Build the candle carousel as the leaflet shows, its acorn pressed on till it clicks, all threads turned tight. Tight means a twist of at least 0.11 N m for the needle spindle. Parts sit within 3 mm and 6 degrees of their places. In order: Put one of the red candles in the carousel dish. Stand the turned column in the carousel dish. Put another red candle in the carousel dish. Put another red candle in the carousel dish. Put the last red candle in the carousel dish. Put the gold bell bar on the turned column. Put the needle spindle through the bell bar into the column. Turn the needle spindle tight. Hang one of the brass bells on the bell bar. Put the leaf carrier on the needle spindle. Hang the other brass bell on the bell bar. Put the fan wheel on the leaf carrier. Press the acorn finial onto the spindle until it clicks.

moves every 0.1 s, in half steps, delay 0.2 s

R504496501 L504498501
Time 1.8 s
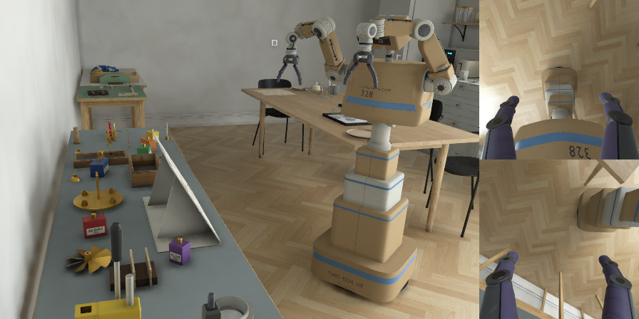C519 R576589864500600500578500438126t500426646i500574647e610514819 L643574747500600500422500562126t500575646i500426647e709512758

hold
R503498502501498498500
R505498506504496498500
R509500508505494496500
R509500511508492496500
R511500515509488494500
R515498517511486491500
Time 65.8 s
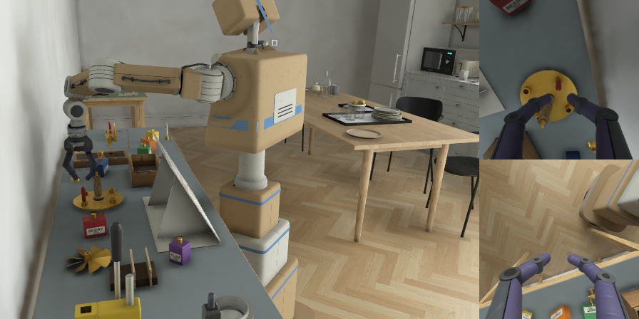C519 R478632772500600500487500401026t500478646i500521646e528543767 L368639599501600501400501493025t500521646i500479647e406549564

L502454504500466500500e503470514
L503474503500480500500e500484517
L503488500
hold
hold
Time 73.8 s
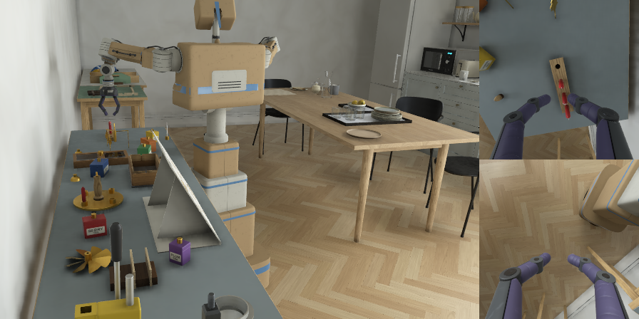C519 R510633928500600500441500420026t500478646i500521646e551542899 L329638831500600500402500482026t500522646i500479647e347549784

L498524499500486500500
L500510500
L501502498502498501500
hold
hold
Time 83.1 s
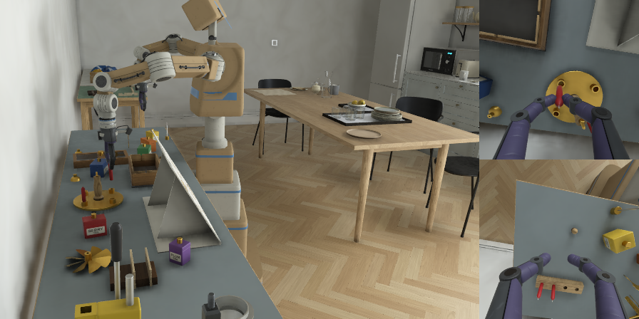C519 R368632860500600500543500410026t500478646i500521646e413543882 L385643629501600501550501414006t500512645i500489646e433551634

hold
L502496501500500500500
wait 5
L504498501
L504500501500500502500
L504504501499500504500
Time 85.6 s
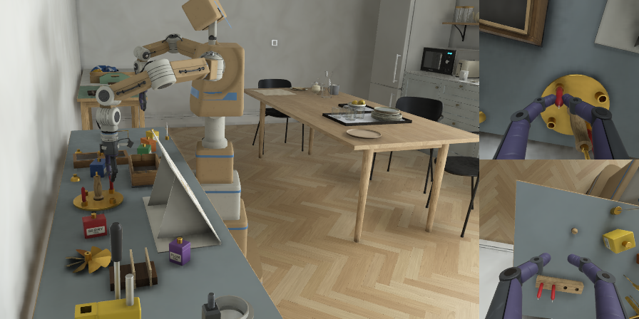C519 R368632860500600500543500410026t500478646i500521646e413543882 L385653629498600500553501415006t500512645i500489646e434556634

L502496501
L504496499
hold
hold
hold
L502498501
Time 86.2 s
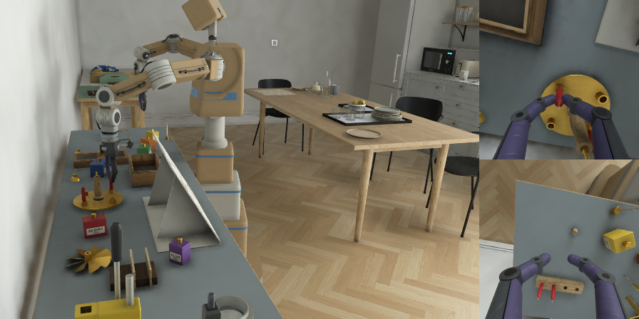C519 R368632860500600500543500410026t500478646i500521646e413543882 L385653629498600500553501415006t500512645i500489646e434556634

Lt500487494i500522489
Lt500494498i500509496
Lt500501500i500499500
L504498501t500503500i500497500
Lt500505500i500496500
Lt500506500i500494500
hold
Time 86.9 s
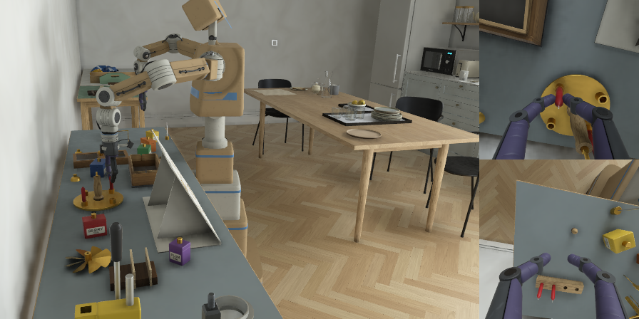C519 R368632860500600500543500410026t500478646i500521646e413543882 L385653629498600500553501415011t500514645i500486646e434556634

hold
L502496501
L502484501t500500501
L502470501
L501456506500502500500
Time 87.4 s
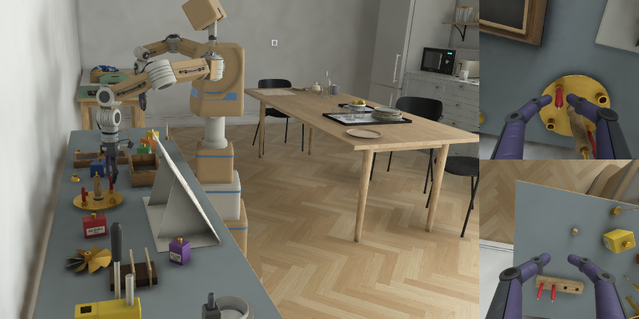C519 R368632860500600500543500410026t500478646i500521646e413543882 L385653629498600500553501415022t500520645i500481647e434556633

L499448513500506500500t500502500i500498500
L494450534500520500500
L489456556500538498500t500502500i500498500
L485468567500546498500
L485478567500544498500
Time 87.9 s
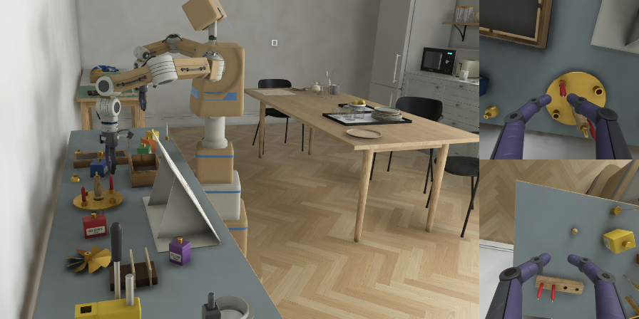C519 R368632860500600500543500410026t500478646i500521646e413543882 L384643632498600500547501412025t500521646i500480647e435551633

L490488554500534498500
L494494536500522498500
L499498521
L502498508
hold
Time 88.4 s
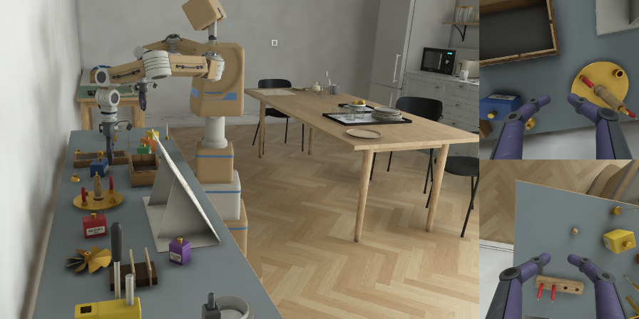C519 R368633860500600500543500410026t500478646i500521646e413543882 L381639646500600500516500401026t500522646i500479647e430548637

hold
B500498497
B501490484
B502480468
B503474459
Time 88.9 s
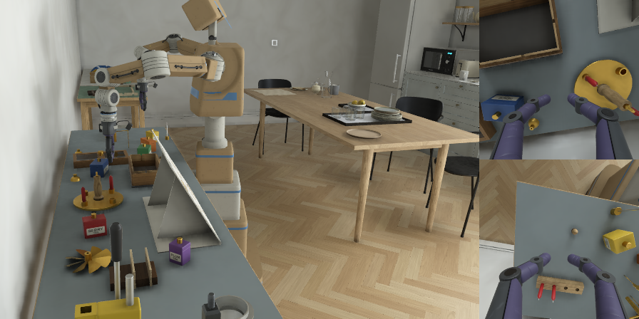C519 R370632862500600501541501409026t500478646i500521646e415543885 L378639649500600501513501401026t500522646i500479647e427548640

B503475461
B502484475
B501492487
B504492486
L502500495 B508486476
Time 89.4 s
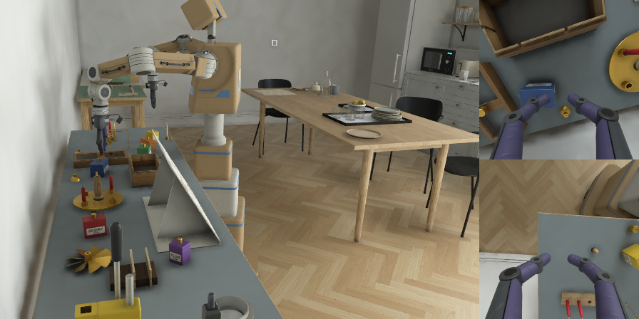C519 R379633885500600499532499405026t500478646i500521646e426543900 L365638672500600499503499400026t500522646i500479647e413548654

L499496509500502500500 B511479463
B514472452
B518466441
B520462434
B522457426
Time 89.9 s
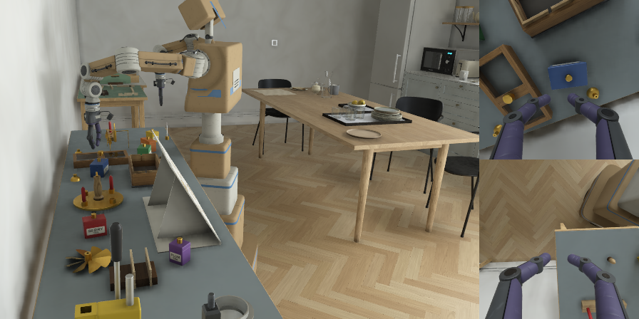C519 R391633909500600500517500402026t500478646i500521646e440543919 L346639701500600500487500401026t500522646i500479647e391548678

B523454422
B523453419
B523454421
B523454422
B521457426
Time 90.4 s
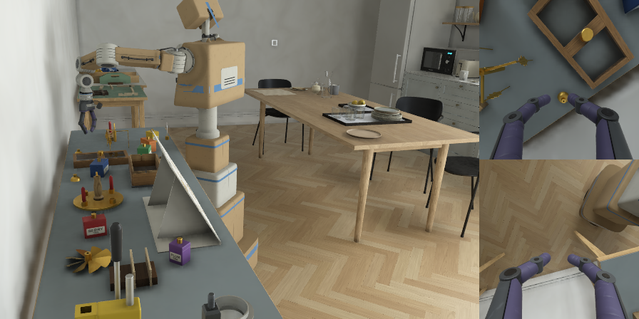C519 R418633948500600500492500400026t500478646i500521646e465543942 L324639757500600500463500407026t500522646i500479647e364548718

B519461433
B517467443
L501498496 B515472452
B511479464
B507487477
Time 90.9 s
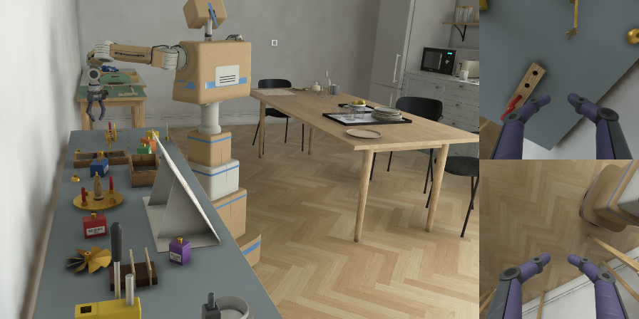C519 R457633980500600500467500406026t500478646i500521646e504543964 L316639819500600500441500420026t500522646i500479647e344548777

B504494489
hold
hold
hold
hold
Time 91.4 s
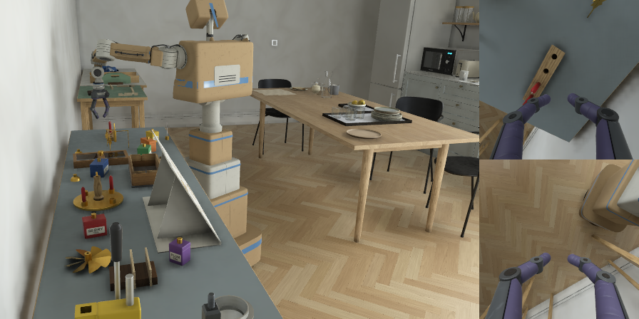C519 R463632983500600500463500407026t500478646i500521646e510542966 L316639829500600500437500422026t500522646i500479647e342548787

L510496510500506500500
L518498522500512500500
L528500536500522500500
L533502547500530500500
L532512546500532500500
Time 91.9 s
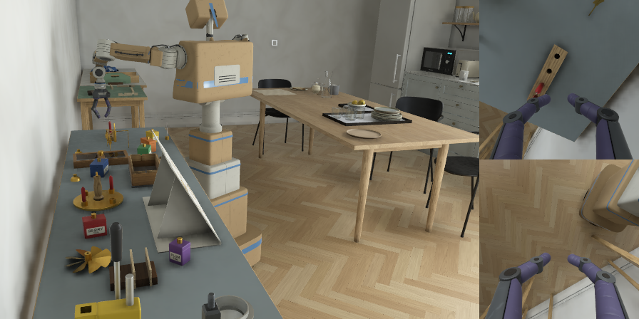C519 R463632983500600500463500407026t500478646i500521646e510543966 L319639834500600500431500428026t500522646i500479647e342548790

L528522536500530500500
L516526521500520500500
L508520507500512500500
L503510499
L501502498502502501500
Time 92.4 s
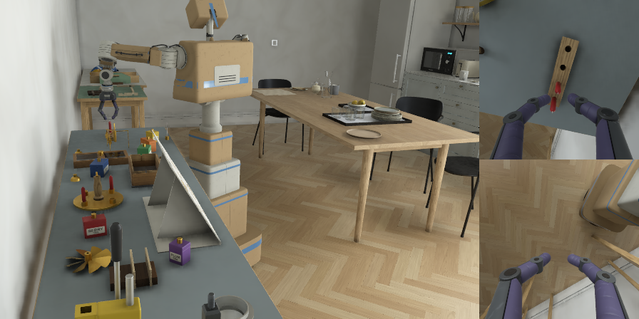C519 R463633984500600500463500407026t500478646i500521646e510543966 L324644842500600499417500445026t500522646i500479647e342550797

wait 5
L503496499
hold
hold
hold
hold
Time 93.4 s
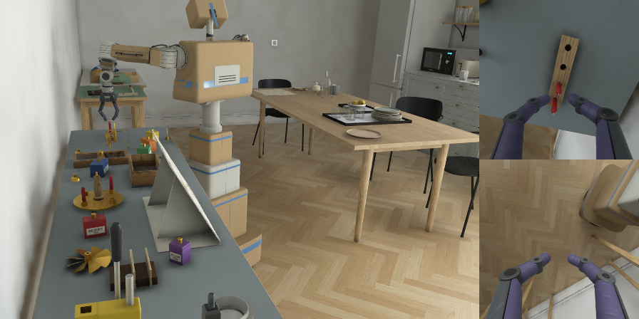C519 R463633983500600500463500407026t500478646i500521646e510543966 L324645842500600500416500445026t500522646i500479647e342551797

L501498498
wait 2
L503508499
L503520499
L503530499
L503534499
L503530499
L502522497
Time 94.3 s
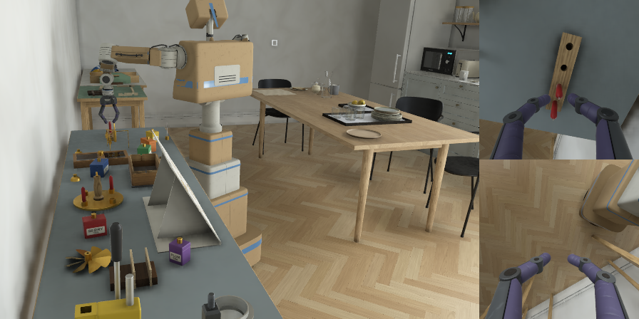C519 R463633983500600500463500407026t500478646i500521646e510543966 L324650842500600500416500445026t500522646i500479647e342553798

L502512497
hold
hold
Lt500495500i500505500
hold
Lt500494500i500505500
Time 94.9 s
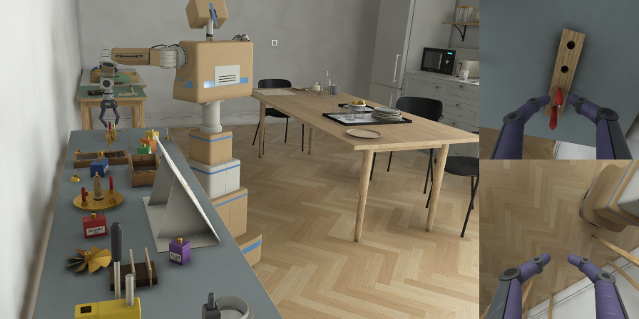C519 R463632983500600500463500407026t500478646i500521646e510543966 L324654842500600500416500445026t500522646i500479647e342556799

Lt500495500i500505500
Lt500495500i500505500
Lt500495500i500505500
Lt500494500i500505500
Lt500494497i500509496
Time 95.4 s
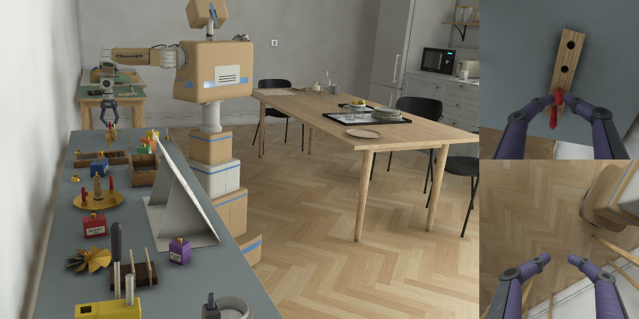C519 R463633983500600500463500407026t500478646i500521646e510543966 L324654842500600500416500445012t500514646i500485647e342556799

Lt500488494i500519491
Lt500484491i500527486
Li500525487
Lt500483492i500526487
hold
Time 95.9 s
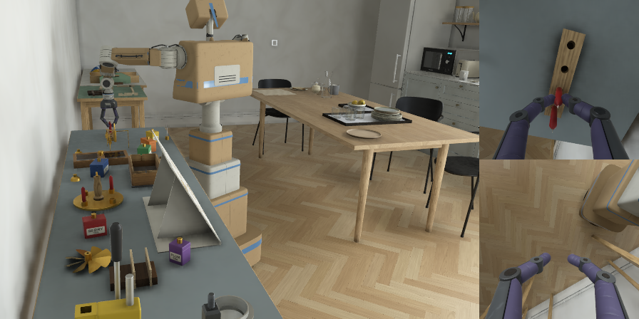C519 R463633983500600500463500407026t500478646i500521646e510543966 L324654842500600500416500445007t500511646i500487646e342556799

hold
R497502501500488500500 L501482498
R495506504500476500500 L501464498
R495510504500468500500 L502448501
R496512502500464500500 L502436505e503460506
R496512502500464500500 L500422516e505454516
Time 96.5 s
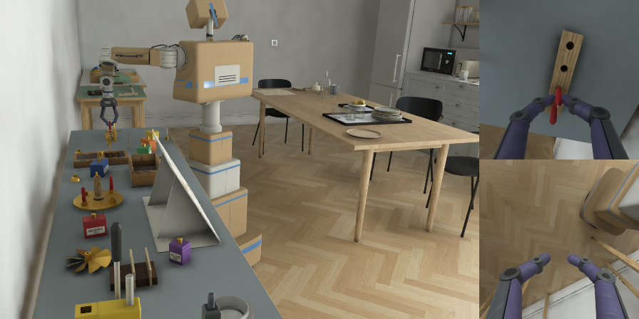C519 R462633984500600500471500404026t500478646i500521646e509543966 L324651842500600500416500445007t500511646i500487646e342555798

R496510502502464501500 L498410531498502499500
R498510503502464501500 L498412547e515450555
R496510502500464500500 L494416559498502499500e522448570
R495510504500470500500 L493432561500502500500e526458577
R495506504499478502500 L494448559500502500500e525478574
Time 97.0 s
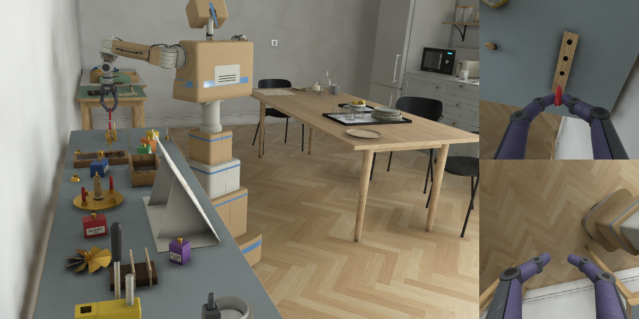C519 R461637985500600500503500400026t500478646i500521646e506544966 L324632849500600500416500446007t500511646i500487646e343543802

R499502502502488501500 L497470546500502500500e522492563
L498484531e518500549
R502496497500500500500 L501492514
L502496501
hold
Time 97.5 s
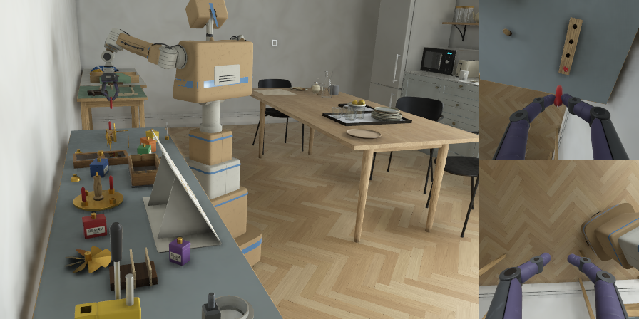C519 R460639987500600500520500402026t500478646i500521646e504544966 L322620863501600500415500448007t500511646i500488646e349536818

hold
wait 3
L503500495
hold
hold
hold
